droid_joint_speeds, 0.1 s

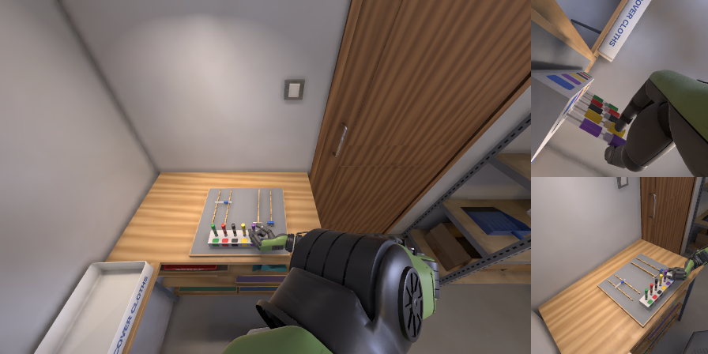R joints -38 39 96 38 -59, 365 -319 119, 98 -19 -4, 20 98 1, 11, tips 15 28 124, 15 65 126, 6 43 73, -10 40 65. Torso joints 800. Base. Head -51 44. Camera 102 -64 759, 45 -56 -69, -78 -63 0

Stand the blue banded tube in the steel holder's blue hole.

[-0.19, 0.49, 0.10, 0.27, 0.18, 0.88, 0.000, 0.000, 0.000, 0.000, 0.000, 0.000, 0.000, 0.000, 0.000, 0.000, 0.000, 0.000, 0.000, 0.000, 0.000, 0.00, 0.00, 0.00]
